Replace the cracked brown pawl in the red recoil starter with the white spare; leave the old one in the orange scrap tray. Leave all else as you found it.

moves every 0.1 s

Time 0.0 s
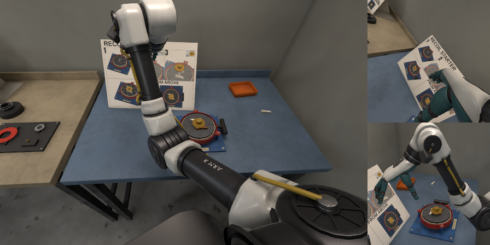C549 R473580376500600500453500588096t515488623i521606624m504606625r487607622l472604602e495593309

R500498498
R500496498
R500490498e501492500
R500482498e502483499
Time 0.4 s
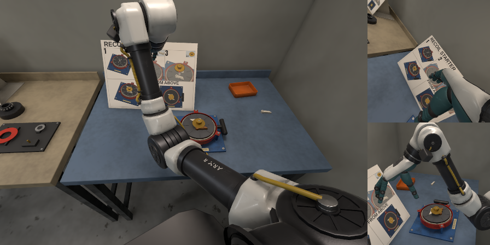C549 R473579376500600500453500588096t515488623i521606624m504606625r487607622l472604602e495594310

R500473498501500500500e503474498
R499470498e503471499
R499470499e502471500
R499475499e503475499
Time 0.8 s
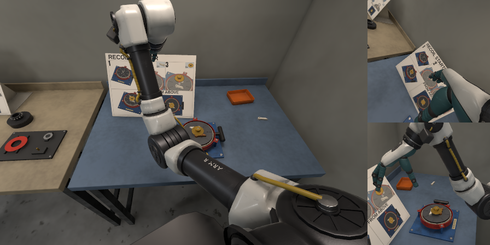C547 R472578378500600500453500588096t515488623i521606624m504606625r487607622l472604602e494593312

R500477499e503477499
R499478499e503478499
R499479499e503479499
R499479498e502479498
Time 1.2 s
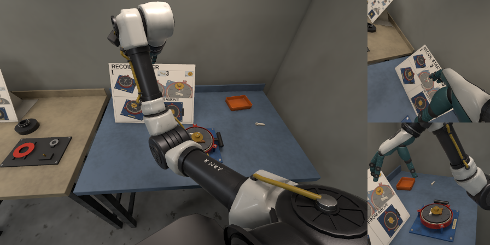C547 R471579380500600500453500588096t515488623i521606624m504606625r487607622l472604602e493593313

R500478498e503478498
R499477498e502477499
R499479499e502478499
R499483499e503481498
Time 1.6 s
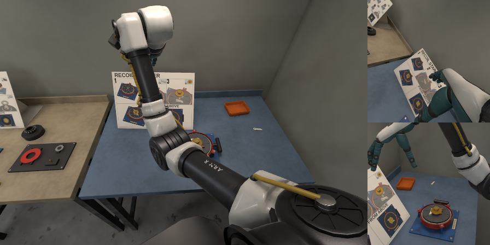C546 R470580381500600500453500588096t515488623i521606624m504606625r487607622l472604602e493593313

R500490498e503488498
R500495498
hold
hold
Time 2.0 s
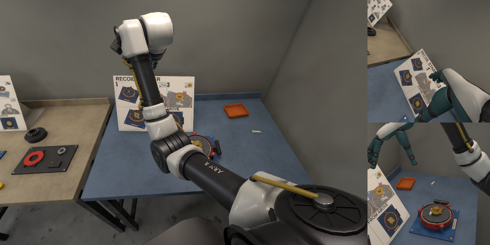C546 R470582381500600500453500588096t515488623i521606624m504606625r487607622l472604602e494594312

R499497499500500500500
hold
B500499501
B497495506
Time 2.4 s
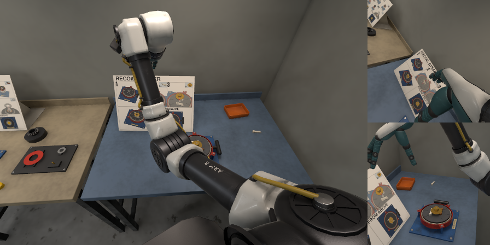C546 R470582382500600500453500588096t515488623i521606624m504606625r487607622l472604602e494594313

B491488514
B485480524
B481473533
B477468539
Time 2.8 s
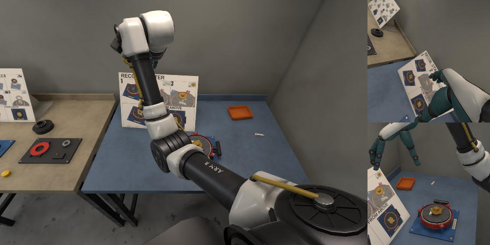C546 R471581381500600500453500588096t515488623i521606624m504606625r487607622l472604602e494594313

B475465543
B474464544
B476465543
B478467540
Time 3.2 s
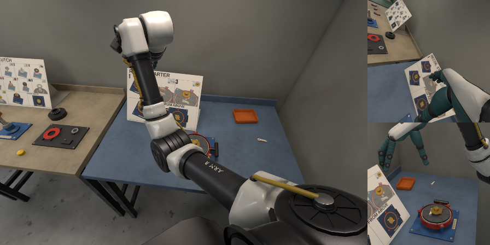C546 R470581382500600500453500588096t515488623i521606624m504606625r487607622l472604602e492593314

B481473533
B485480525
R497498498 B491488516
hold
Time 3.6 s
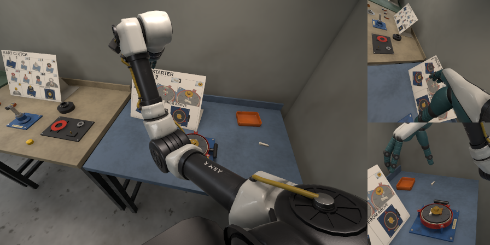C546 R469581381500600500453500588096t515488623i521606624m504606625r487607622l472604602e491593313

hold
hold
hold
hold
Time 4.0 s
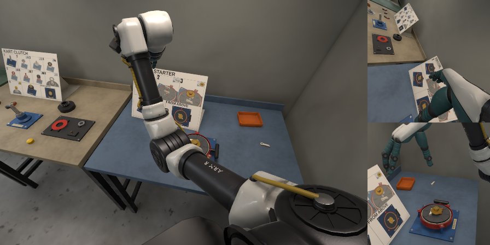C546 R470582381500600500453500588096t515488623i521606624m504606625r487607622l472604602e494593312

hold
hold
hold
hold
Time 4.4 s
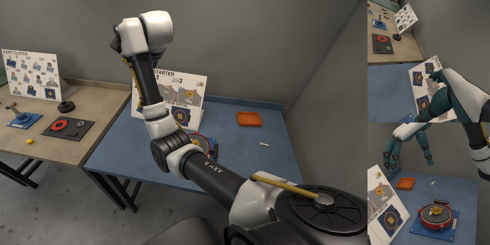C546 R470582381500600500453500588096t515488623i521606624m504606625r487607622l472604602e493593313

hold
R500498498i499500500m500490500r500497501
Ri497500500m500466493r500476499l501488505
Ri495500500m501445471r501442481l504457504
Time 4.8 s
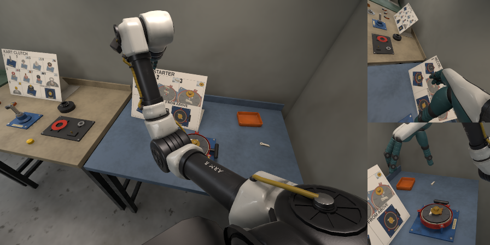C546 R470581381500600500453500588091t515488623i519606624m504582622r487591622l473597606e494593313

Ri495500500m502451457r502440455l507437480
Rm502473461r503462450l506450456
Rm501492480l503478458
Rm501497492r501499489l500498476
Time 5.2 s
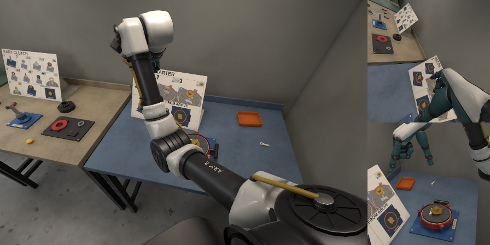C546 R470581381500600500453500588072t515488623i515605624m506544579r490540571l479538565e494593313

Rm500500495r500500498l500501494
Rr500501496l500501496
hold
Rr500500498
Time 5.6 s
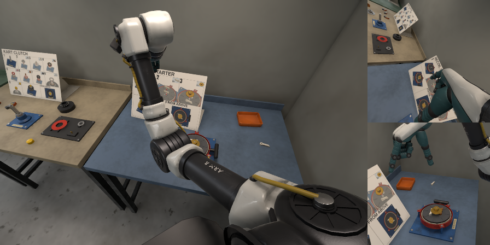C546 R470581381500600500453500588072t515488623i515605624m506544575r490540567l478539560e494593313

Rr500500499
Rr500500499
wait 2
R510503495503498501500t500508502i500486502
R521508490507495503500t500512502i500483502
R532515485514491506500t500511501i500485501
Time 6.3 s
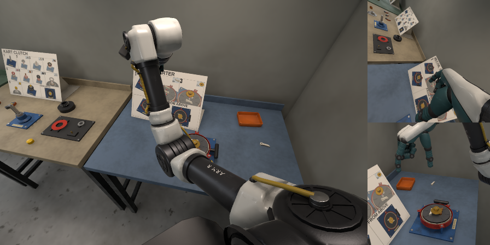C546 R475584380497600506449493586056t515497625i515591626m506544575r490540566l478539560e497598312

R537520482521489508500t500511500i500491500
R538524481526488507500t500509500i500496500
R536526482527487505500t500501500i500499500
R534529482524487502500t500509500i501488499m500500498r500500498l501500499
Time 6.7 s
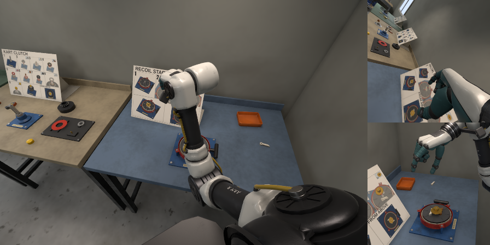C546 R489594375485591538438461568045t515505625i515585626m506544575r490540566l478539560e519621300

R534534482520486498500t500502500i500499500m500499500r499500500l501500500
R534538483512485494500r500500501
R532541486500484489500t500500499m500500501r500500501
R529543489489485486500
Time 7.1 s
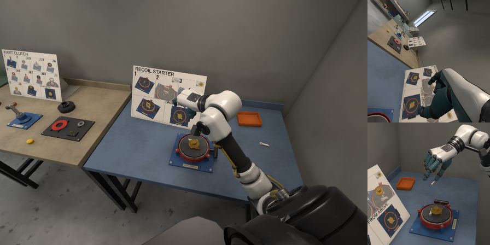C546 R503609369486588545421462549040t515509624i515584626m506543575r490540566l479539560e564626288

R524544493480486485500
R519543496475486486500
R514542498474487488500
R511542499476488491500
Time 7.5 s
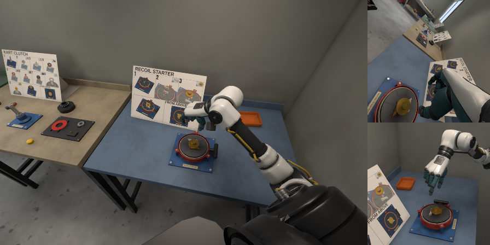C546 R511628366497599513409492540040t515509624i515584626m506544575r490540566l479539560e579615294

R506539499483491495500
R504533499490494498500
R501526498496497499500
R500517498
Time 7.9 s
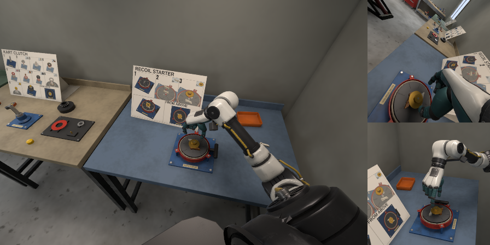C546 R513641365500600500406500534040t515509624i515584626m506544575r490540566l479539560e574618295

R499508499
hold
hold
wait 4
R498497499
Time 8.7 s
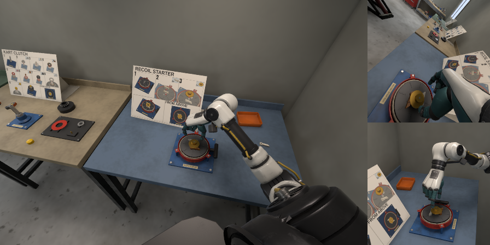C546 R513642365500600500406500534040t515509624i515584626m506544575r490540566l479539560e574619294

R498497498
hold
hold
hold
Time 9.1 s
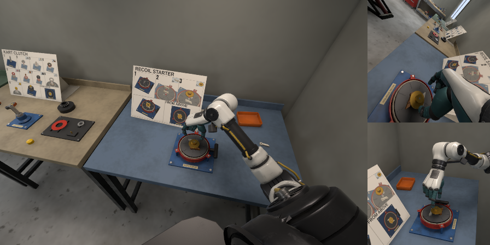C546 R513641365500600500406500534040t515509624i515584626m506544575r490540566l479539560e573619294

R500505499
R501511499
R501515499
R501515499
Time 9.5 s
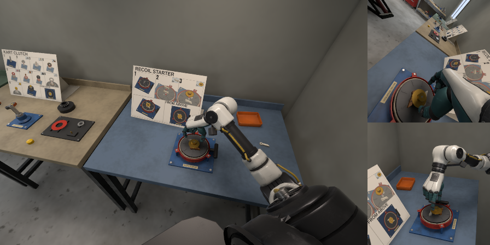C546 R513646365500600500406500534040t515509624i515584626m506544575r490540566l479539560e573620293

R501516498
R501515498
R500510499
R500506500
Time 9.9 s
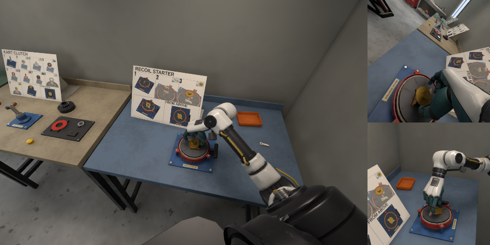C546 R514652365500600500406500534040t515509624i515584626m506544575r490540566l479539560e572622290

R500505500
R499507499
R499507499
R499505499t500506501i500496500
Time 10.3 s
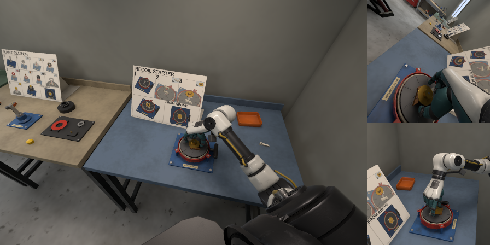C546 R514655365500600500406500534040t515509624i515584626m506544575r490540566l479539560e571622289

R499502499
R499501499t500506500i500496500
Ri500495500
Rt500498500i500495500
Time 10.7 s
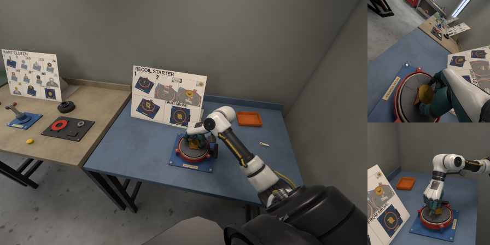C546 R514656365500600500406500534031t515515624i515579626m506544575r490540566l479539560e571623289

Ri500495500
Rt500506499i500494499
Rt501519497i502483497m500500497r500500497l500500498
Rt502530493i503473492
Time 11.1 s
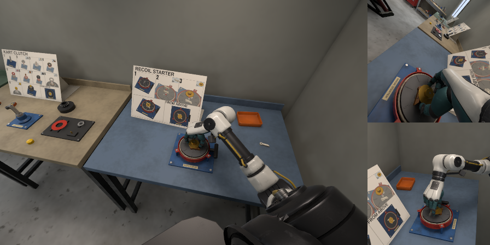C546 R514656365500600500406500534029t516516624i515576625m506544573r490540565l479539559e571623289

Rt502531492i504470491m500500497r500500497l501500497
Rt502532492i504468490m500500497r500500497
Rm500500497r500500497l501500497
R499497499501498500500m500500497r500500497
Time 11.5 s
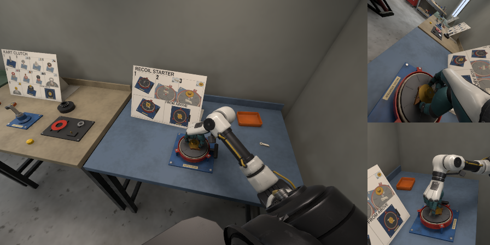C546 R514656365500600500406500534027t516517624i515575625m506544569r490540561l479539555e571623288

R499496499501495500500m500500497r500500497l500500498
R499496499501491500500m500500497r500500497l500500498
R499496499500488500500
R499496499500486500500t499531492i505469491m500500497r500501498l500501498
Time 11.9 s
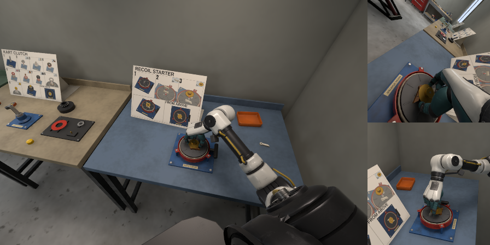C546 R514656365501600500402500522027t519517624i514575625m506544566r490540558l479539553e570622290

R499496499500484500500
R499496498500487501500t495531491m500501498
Rm500501498r499501499l500501499
R499496498500497500500
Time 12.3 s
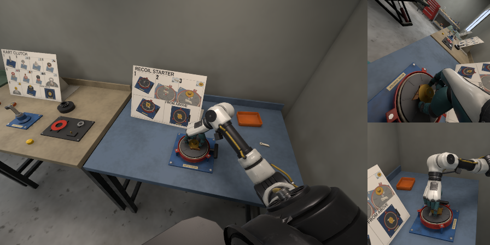C546 R514656364500600500400500509028t518517624i514575625m506545563r490541557l478541552e569621293

hold
Rt496531491r500502499l500501499
hold
hold
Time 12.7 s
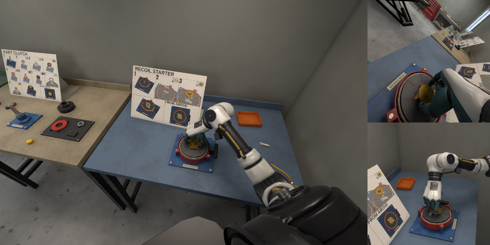C546 R514656365500600500400500509028t517517624i515575625m506545562r490543556l478542551e569621293

R499496499500494500500
R499496499500487500500
R499496499500480500500
R499496499500475500500
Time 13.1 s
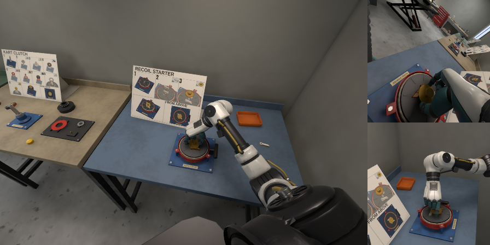C546 R514656365500600500400500490028t515517624i516575625m506545562r490543556l478542551e566621296

R499497499500473500500
R499497499500474500500
R499496499500483500500
hold
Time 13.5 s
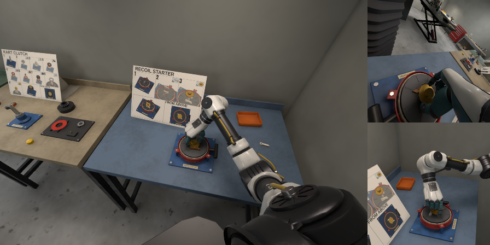C546 R514656364500600500407500462028t513517624i516575625m506545562r490543556l478542551e559619302

hold
hold
Rt500516497i501484497
Rt501500500i500499500
R499494500t500498500i500502500
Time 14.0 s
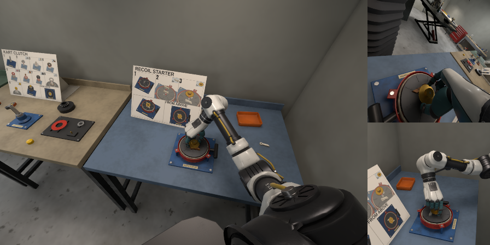C546 R514656365500600500408500462030t513515624i516576626m506545562r490543556l478542551e559619303

R500492500t500497500i500504500
R500490500t500494500i500507500m500499503r500499502l500499501
R502489500t501498500i500503500m500499505
R508493502t501498500i499503500m500500506r500498506l501498505
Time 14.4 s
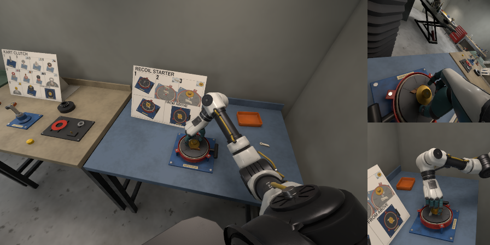C546 R514653365500600500408500462037t514510624i516582626m506544565r490542557l478541551e560618304

R514498505t501500500m500500506r500499504l501499504
R512504504t501500500m500500506l500500504
R507506501r500500502l500499504
R505504492m500500503l501499504
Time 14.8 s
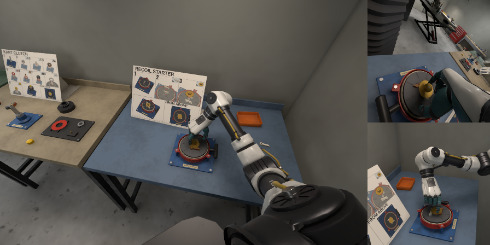C546 R518653367500600500408500462038t515511624i515584626m506544572r490541562l478540556e562617305

R510503485i500498500r500500502l501499503
R518503488t500501500r500500502
R523503495i501498500r500500502
R522503506r500500502
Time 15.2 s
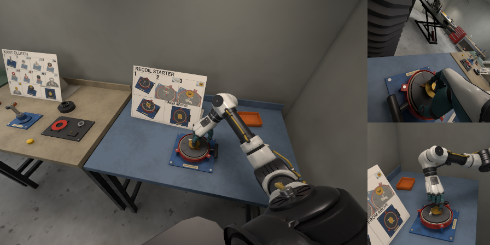C546 R524653364499600500408499462039t515511624i514586625m506544574r490541564l479539559e571615302

R517503515i501495500
R508502522i501493500r500499501
R498502524i500493500
R487502520i500494500
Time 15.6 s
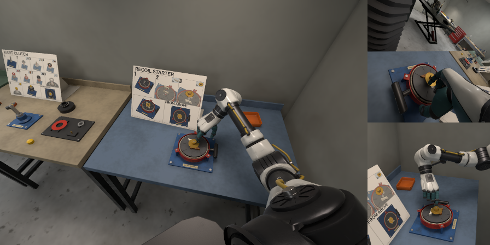C546 R528653371499600500408499462037t515511624i516583625m506544574r490540566l479539559e567612308

R480502513
R477503503i499497500
R477503494
R482503484i498502501
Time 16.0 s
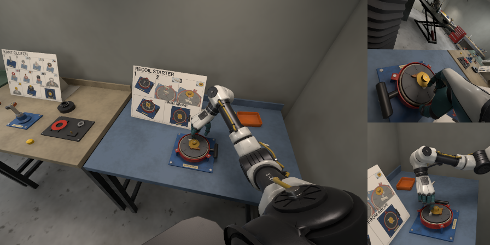C546 R520653374499600500408499462032t515512624i515575624m506544574r490540566l479539559e559614310

R488503477i499506501
R498503474i500508501
R508503475i501507501
R517503481i501506501
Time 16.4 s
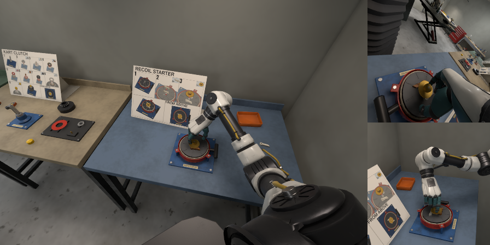C546 R518653366499600501407500462036t515512624i513581625m506544574r490540566l479539559e564617304

R522503489i502504501
R523503500
R521503509i503498500
R514503517i502494500
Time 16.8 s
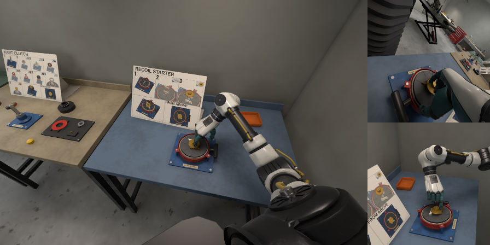C546 R526653365499600500408499462041t515512624i516591625m506544574r490540566l479539559e572614303

R506502523i500490500
R494502523i499490500
R485503519i499492500
R478503510i499494500
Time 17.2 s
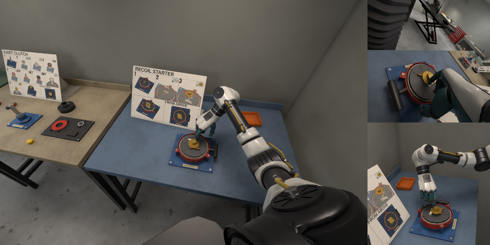C546 R526653373499600500408499462036t515511624i517582625m506544574r490540566l479539559e563612310

R476503501i498496500
R478503490
R483503483i498502501
R492503477i499505501
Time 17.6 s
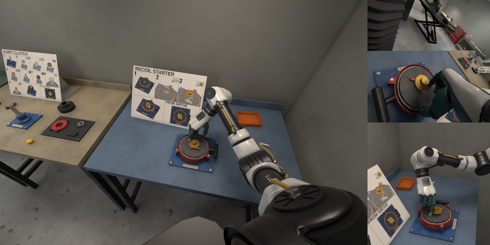C546 R518653372499600500408500462032t515512624i515575625m506544574r490540566l479539559e559615308

R501503474i500507501
R512504476i500506500
R519504482i501505500
R524503492
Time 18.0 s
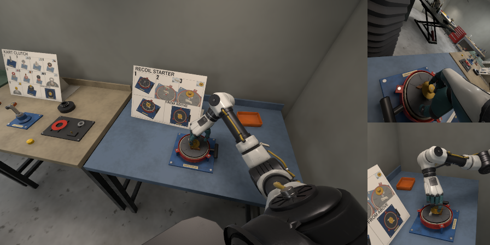C546 R521653364499600501407499462037t515512624i513584625m506544574r490540566l479539559e568616303

R524503502i503500501
R518503512i503496501
R511502519i502493501
R501503523i500491500
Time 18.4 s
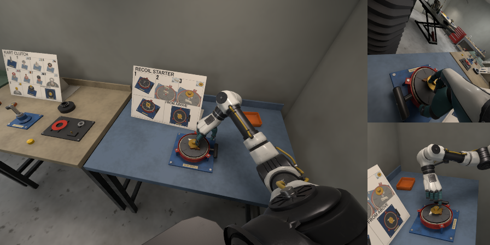C546 R528653368499600500408499462040t515511624i517589626m506544574r490540566l479539559e570613306

R491503523i499491500
R482503516i499493500
R477503508i498495500
R477503497
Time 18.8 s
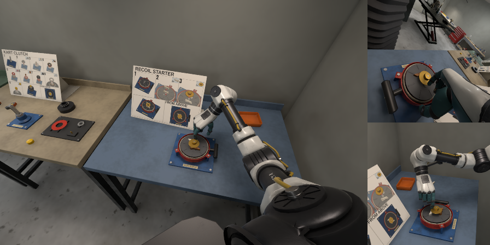C546 R523653374499600500408499461035t515512624i517579625m506544574r490540566l479539559e560613310

R480503488
R488503481i498503500
R496503477i499507501
R501503482i500508501
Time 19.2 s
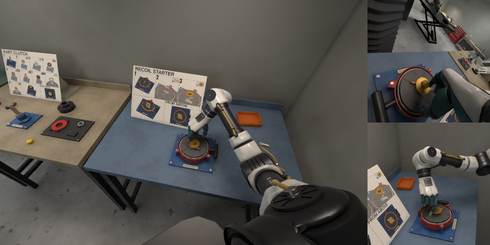C546 R518653369499600501407499462034t515512624i513577625m506544574r490540566l479539559e561616306

Ri501506501
Ri502504501
R500504496
Ri502503500
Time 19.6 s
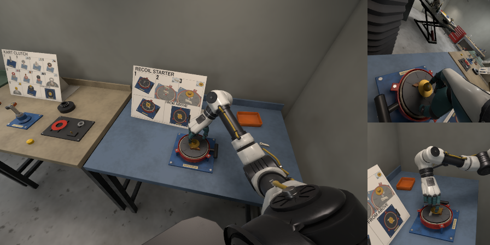C546 R518652368499600501407499462036t515512624i514582626m506544574r490540566l479539559e562616305

Ri502503500
Ri503503500
Ri503503501
hold
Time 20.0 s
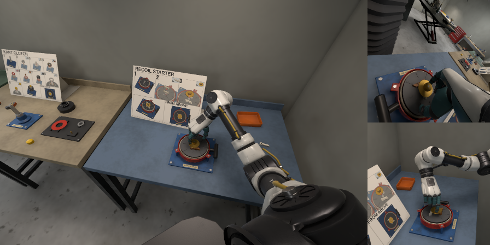C546 R518653368499600500407499462036t515512624i515582625m506544574r490540566l479539559e562616305

hold
hold
R501504495
R505504489
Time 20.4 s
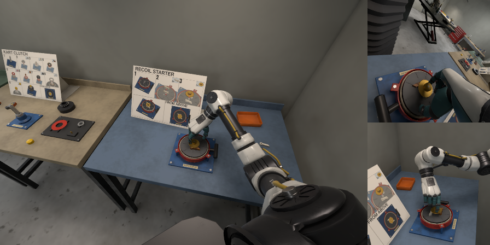C546 R518652367499600500407499462036t515512624i515582626m506544574r490540566l479539559e563616305

R510505484i501503500
R517505486
R521504493
R522504502i502500500
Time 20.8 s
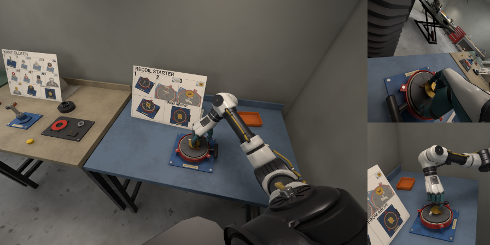C546 R523653364499600500407499462039t515512624i515588625m506544574r490540566l479539559e571615302

R518504511i502496500
R511503518i501493500
R503503522i499490501
R493503521i499490501
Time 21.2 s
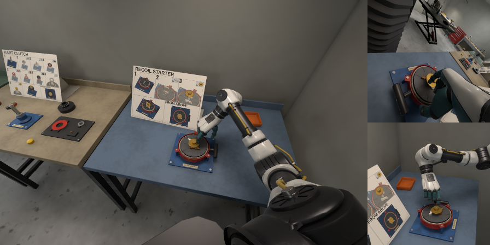C546 R528653370498600500408499462038t515511624i518585625m506544574r490540566l479539559e569612307

R485504517i499493501
R479504510i498495500
R478504501i498497500
R479505492i498499500
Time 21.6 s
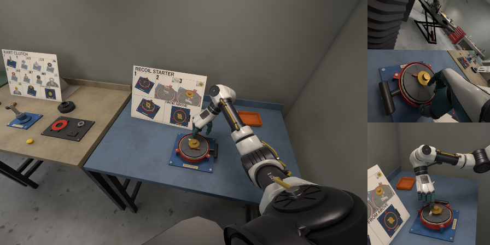C546 R522652375499600500408499462034t515512624i516578625m506544574r490540566l479539559e560613311

R483504485i498501500
R492504480i499503500
R500504478
R504501483i501504501
